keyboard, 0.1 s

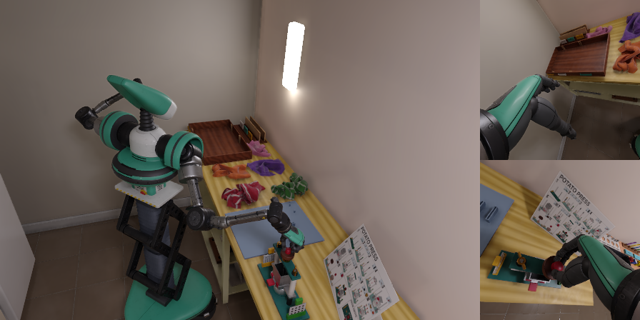R 235 966 929, -13 99 3, 99 12 6, 15, tips 15 28 124, 23 57 124, 5 59 123, -10 43 56, -22 42 51. L -472 795 1836, 0 100 0, -50 0 -87, 96, tips 15 12 123, 21 -106 124, 4 -106 125, -13 -107 122, -28 -104 102. Base. Camera 2044, 2 52 86, 100 -4 0

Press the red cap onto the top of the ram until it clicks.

R> r4 w1 x15 thumb -1 -1 1
